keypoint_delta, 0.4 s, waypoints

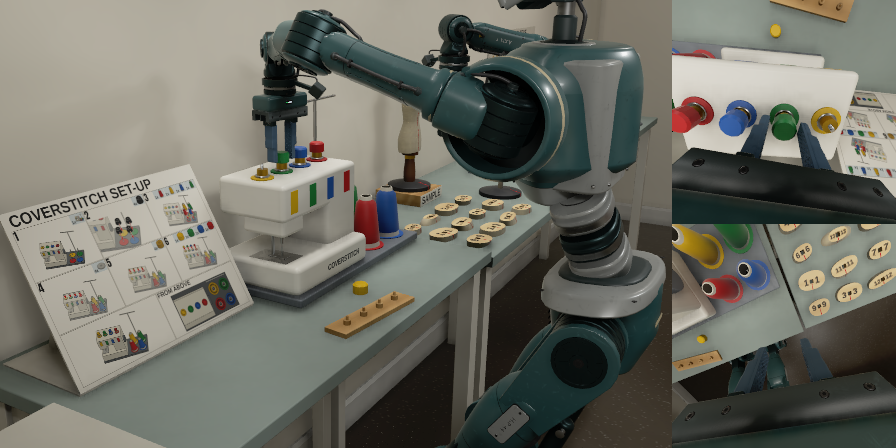R 260 300 1742, -1 100 1, 67 0 74, 46. L -110 323 1520, 0 100 0, -64 0 -77, 40. Base. Camera 599, 0 30 96, 100 0 0

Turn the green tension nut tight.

R500500500 L500500499551500488448500513 B500500500
